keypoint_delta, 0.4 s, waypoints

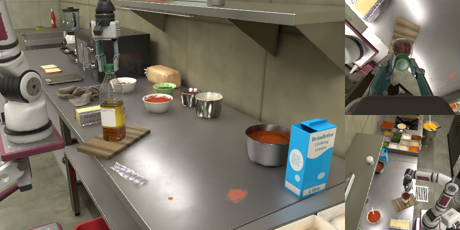R -220 253 1149, 1 100 0, 98 -1 -17, 35. Camera 545, 0 36 93, 100 1 0

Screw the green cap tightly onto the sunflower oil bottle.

R499518499517499510479500490
